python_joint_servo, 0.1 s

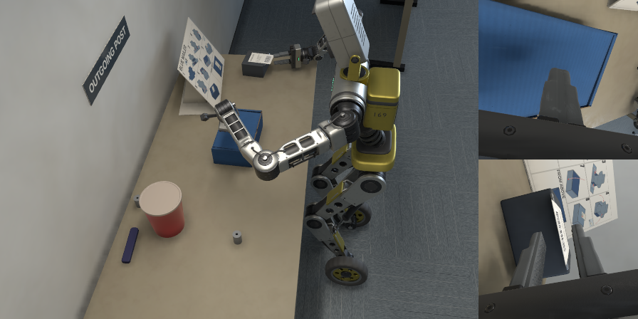R joints 62 85 -122 78 66 64 -70, 423 -500 74, 94 35 0, 1 -1 100, 30. L joints 77 38 -73 91 -87 69 -127, 517 74 164, 15 -52 -84, 1 -85 53, 0. Torso joints 375. Base. Camera 40 1435 1501, 21 -64 -73, -97 -22 -8
right.servo_j([1.078, 1.482, -2.123, 1.369, 1.148, 1.125, -1.230])
right.gripper.move(0.030)
left.servo_j([1.339, 0.664, -1.270, 1.594, -1.521, 1.203, -2.223])
left.gripper.move(0.000)
torso.move(0.375)
base.move(0.000, 0.000, 0.000)

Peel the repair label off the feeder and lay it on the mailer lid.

right.servo_j([1.088, 1.451, -2.101, 1.343, 1.153, 1.094, -1.215])
left.servo_j([1.339, 0.665, -1.270, 1.595, -1.521, 1.203, -2.223])
